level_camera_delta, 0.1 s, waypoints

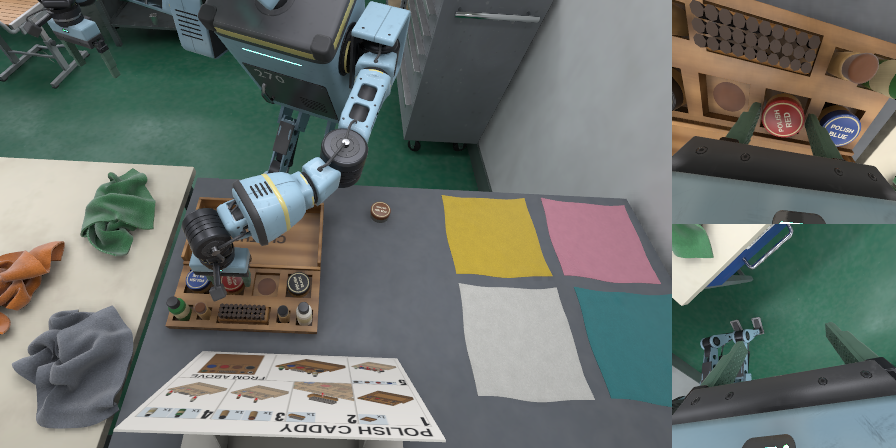R -633 566 867, 0 100 0, -92 0 39, 110. L -210 735 315, 0 100 0, -100 0 2, 63. Base. Camera 770, 4 84 54, 100 -4 0

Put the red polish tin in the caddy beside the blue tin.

L500500500500500500499 B500500500
